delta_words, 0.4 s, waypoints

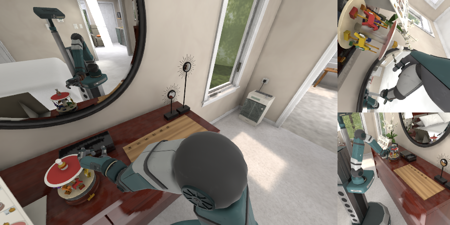R -334 460 340, -44 17 88, -87 -32 -37, 40, tips 15 9 124, 15 84 125, 6 44 74. Base. Camera 675, 0 60 80, 100 0 0

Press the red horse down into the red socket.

R right 3 down 6 near 10 tipnear 13 ccw 1 tipleft 6 close 20t500514500i500483500m500500500
